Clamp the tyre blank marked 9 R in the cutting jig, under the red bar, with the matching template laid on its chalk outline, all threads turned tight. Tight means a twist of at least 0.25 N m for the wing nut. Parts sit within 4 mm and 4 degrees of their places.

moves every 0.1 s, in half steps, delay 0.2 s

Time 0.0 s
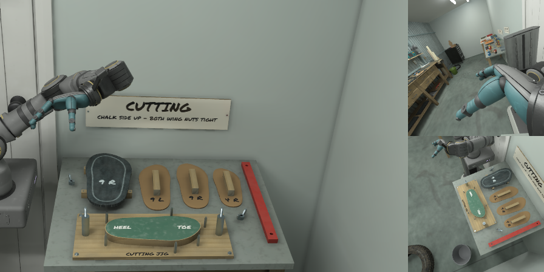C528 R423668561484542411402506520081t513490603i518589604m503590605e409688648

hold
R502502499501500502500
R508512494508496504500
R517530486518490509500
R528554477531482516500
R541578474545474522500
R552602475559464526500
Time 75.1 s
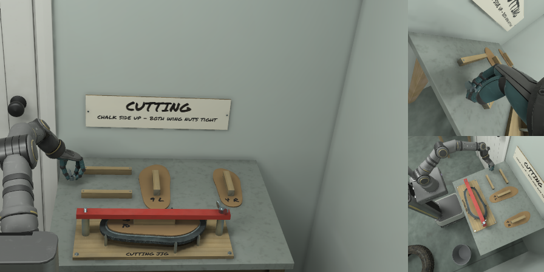C528 R415763655500600500590500543011t513526605i518549606m503551605e399691566

R542442382499552498500
R542450376497556500500
R544460375497558500500
R542464373497558500500
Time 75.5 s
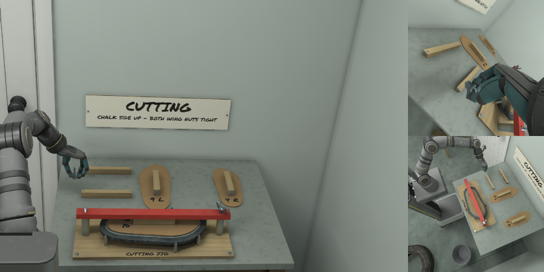C528 R421751639500600501598500522011t513527604i518549606m503551605e399677554

R544472372497554500500
R542480373497550500500
R540490383497542500500
R536498400497534500500
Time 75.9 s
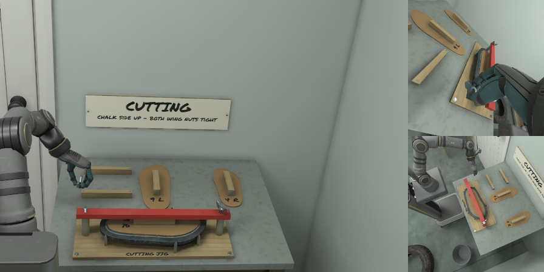C528 R429744613500600501598500482011t513527604i518549606m504551605e403667542

R526502428497522500500
R517504455
R508502478499504498500
R504500492500502500500
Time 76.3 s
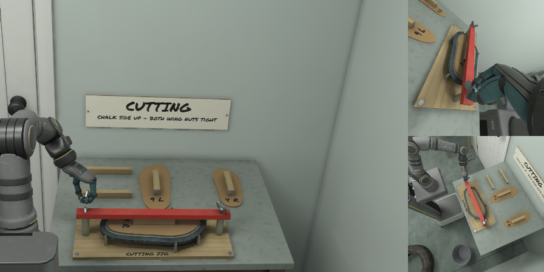C528 R436743594499600500592501461011t513527604i518549606m504551605e408662531

R502500499
hold
hold
hold
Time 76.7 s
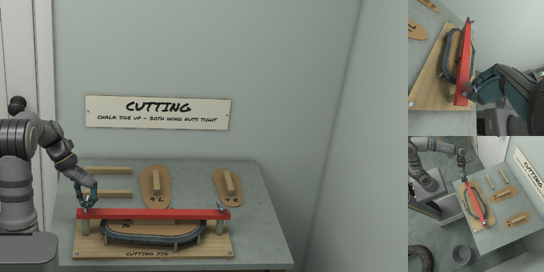C528 R437743591500600500591500459011t513527604i518549606m504551605e409661529

hold
R501502502500500497500
R500504503
R500506503502500496500
R500508506505500496500
R500510503
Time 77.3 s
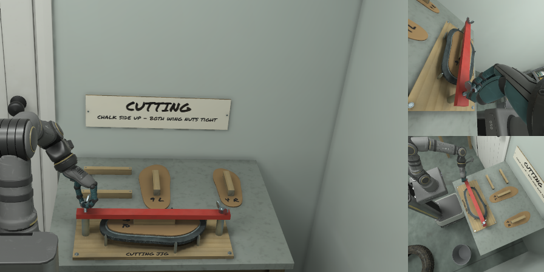C528 R437744591501600500591499459011t513527604i518549606m504551605e409661530

R500510503
R501508502
hold
hold
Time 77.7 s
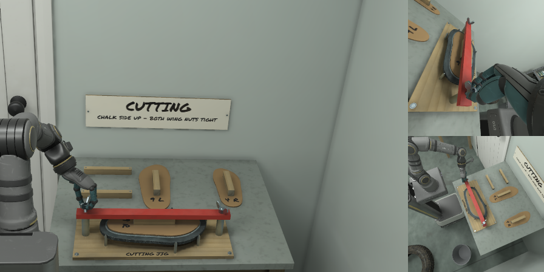C528 R437745592502600502591499459011t512527604i518549606m504551605e408661530

R500500500
hold
hold
hold
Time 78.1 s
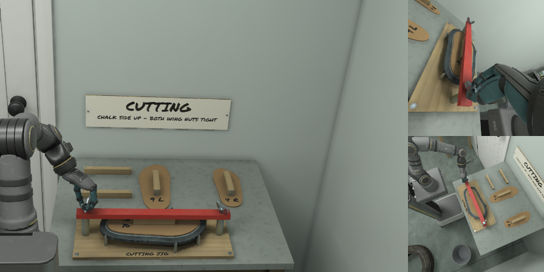C528 R437746592502600502591499459011t512527604i518549606m504551605e408662530

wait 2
R501502502
R501504502
R501508502
R500510500
R500510500
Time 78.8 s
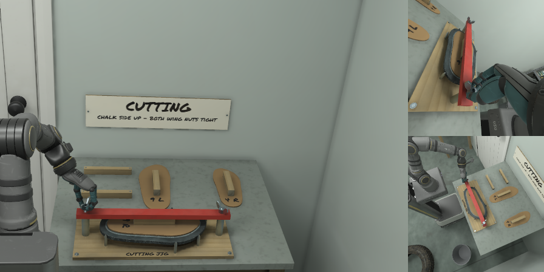C528 R437746592502600502591499459011t512527604i518549606m504551605e408662531

R501506502t502511497i499491497m500496499
Rt501504499i500497499m500499500
Rt500499500i500501500m500501500
Rt500499500i500502500m500501500
Rt500498500i500502500m500502500
Rt500498500i500502500m500503500
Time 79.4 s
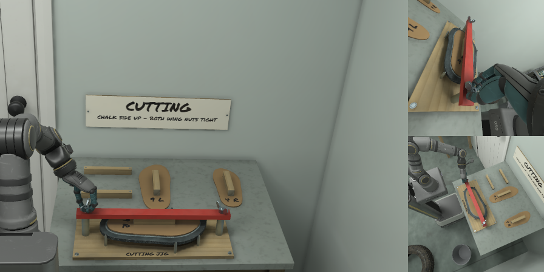C528 R437747592502600502591499459012t512526605i518550606m504552605e408662531

Rt500494500i500507500m500506500
R500500500t500490500i500512499m500511500
Rt500486500i500516499m500515500
Rt500486500i500515499m500515500
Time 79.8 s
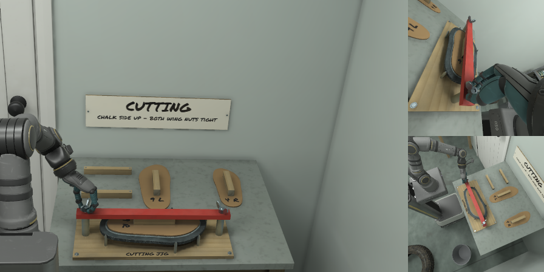C528 R437748592502600502591499459018t512523605i518553606m504555605e408662531

Rm500509500
hold
hold
hold
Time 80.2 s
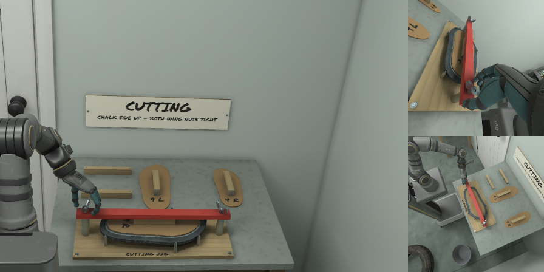C528 R436748592502600502591499459047t512510605i518569605m504570605e408662531

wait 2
R517492504497500503500
R533486509495500504500
R546486514495500504500
R550494516
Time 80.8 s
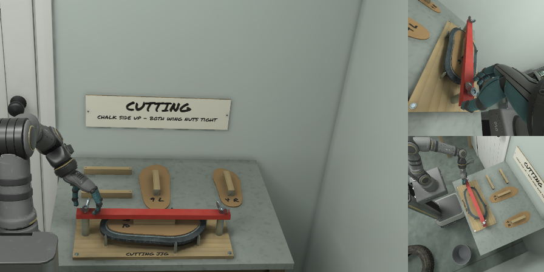C528 R438747592502600501591499459053t512506605i518572605m504572605e408662532

R556498498
R556500474
R537500445t501503500
R506500432t501504500
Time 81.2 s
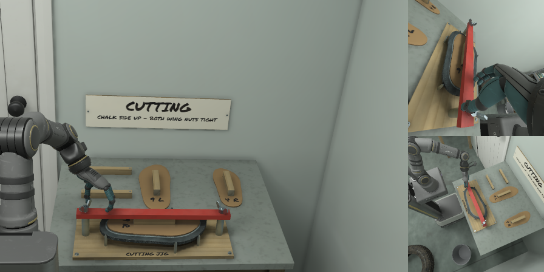C528 R447746593500600499591500459056t511503604i518572605m504572605e409663534

R468500440t500505500
R442500462t499505500
R432500500t497503500
R437500534
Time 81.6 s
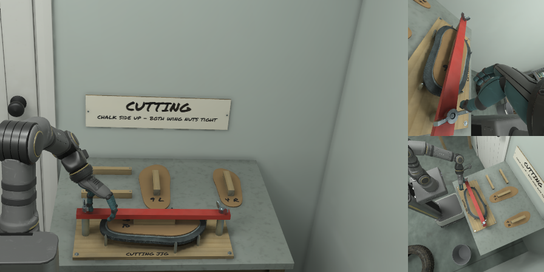C528 R447746583500600500591500459052t515507605i518572605m504572605e413660525

R466502562t497498500
R501502572t498496500
R537500560t500495500
R562500534
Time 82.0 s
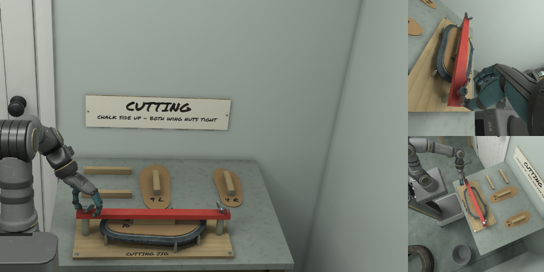C528 R438746588501600500591499459048t511511605i518572605m504572605e410660527

R570500496t503497500
R562500461t504500500
R530500439t504502500
R498500429t503504500
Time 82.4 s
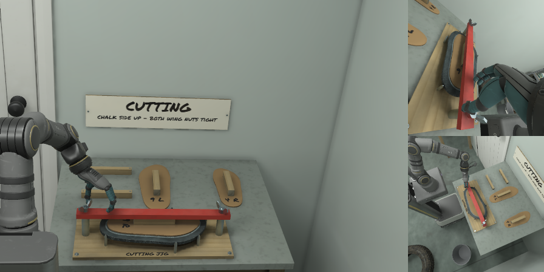C528 R447746593500600499591500459056t510503604i518572605m504572605e409663534

R459500445t501505500
R437500472t498505500
R432500510t496503500
R442500543t495500500
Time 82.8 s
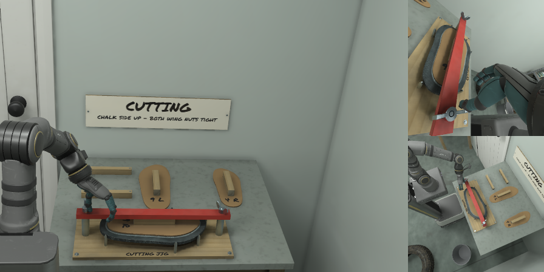C528 R446746582500600500591500459052t517507604i518572605m504572605e413660524

R474500566
R511502572t498496500
R548500554t500496500
R567500524t502496500
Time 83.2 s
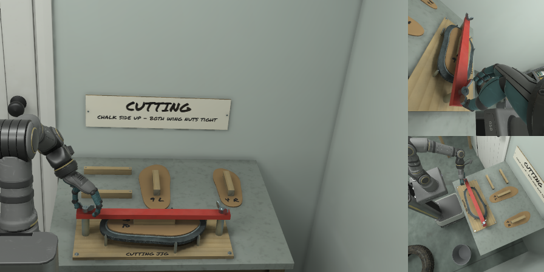C528 R438746589501600499591499459049t511510604i518572605m504572605e410661528

R568500485t503498500
R555500454t504500500
R521500435t504503501
R488500432
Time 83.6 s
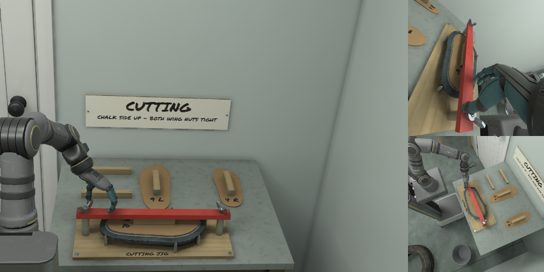C528 R448746592500600500591500459057t511502604i518572605m504572605e409663534

R452500452t500505501
R432500481t497505500
R433500520t496502500
R450500550t495500499
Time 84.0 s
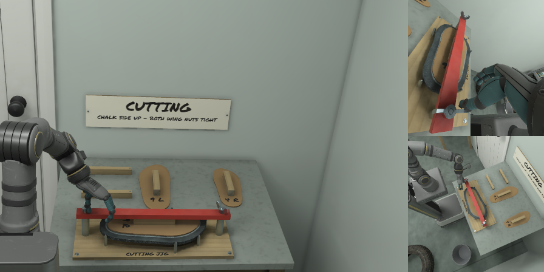C528 R445746582500600500591500459052t517507605i518572605m504572605e413660524

R485500570t496497499
R521500569
R554500546t500495500
R571500516t503496500
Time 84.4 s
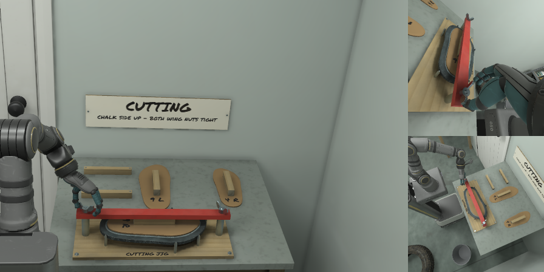C528 R438746588501600500591499459049t511511604i518572605m504572605e410661529

R566500476t504498501
R547500447t505501501
R510500431t504504501
R476500434
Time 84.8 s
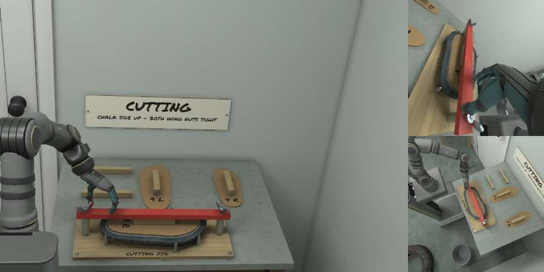C528 R448746593500600499591499459057t510502604i518572605m504572605e410662533

R445500460t499506500
R431500490t496505500
R438502531t495502500
R458502559t495499500
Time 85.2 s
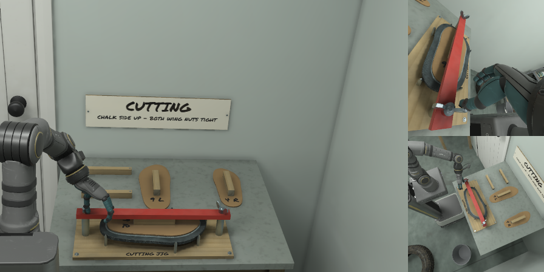C528 R444746582500600500591500459051t517508605i518572605m504572605e413659523

R497502571
R529500562t499496499
R552500537t501495499
R556500513t503496500
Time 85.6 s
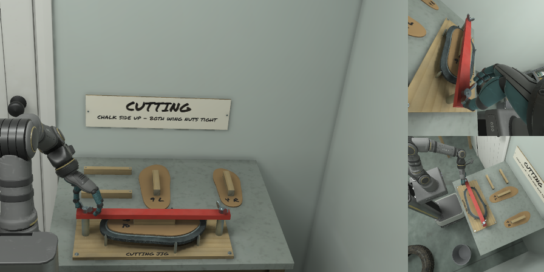C528 R439746591501600499591499459049t510510605i518572605m504572605e409661530

R548500491t504499500
R537498479t505501501
R527498473t504504500
R521500469500500500500t503506500
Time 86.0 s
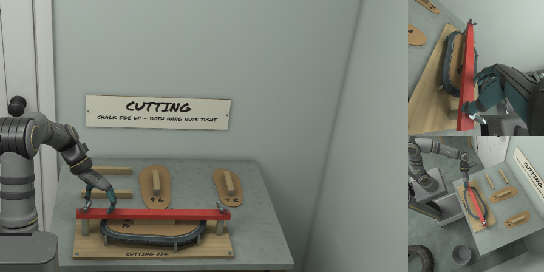C528 R447747593500600500591500460057t511502604i518572605m504572605e410663534

R516500469t501509500
R513500468t499510500
R510500471t496512500
R509500474t493515500
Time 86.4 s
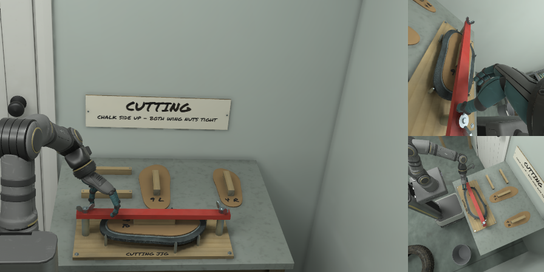C528 R450746589500600500592500460061t519498604i518572605m504572605e411661530

R508500478t492516500
Rt490518500
Rt488520500
Rt486521500
